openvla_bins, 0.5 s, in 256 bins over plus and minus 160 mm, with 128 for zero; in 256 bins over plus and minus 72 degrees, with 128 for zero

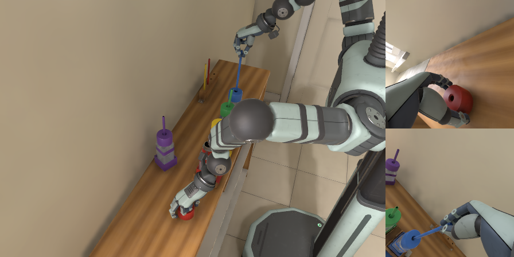R 172 -260 1100, -7 74 67, -93 -29 23, 0, tips 13 34 105, 20 44 106, 5 47 106, -8 35 51. L -22 248 980, -3 73 68, 88 -31 37, 62, tips 13 -2 105, 19 -78 106, 5 -77 105, -8 -34 56. Base. Camera 875, 2 -73 -68

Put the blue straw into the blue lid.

128 134 134 128 128 128 0 128 128 128 128 128 128 128 128 128 128 128 128 128 128 128 128 128 128 198 128 128 128 128 128 128 128 128 128 128 128 128 128 128 128
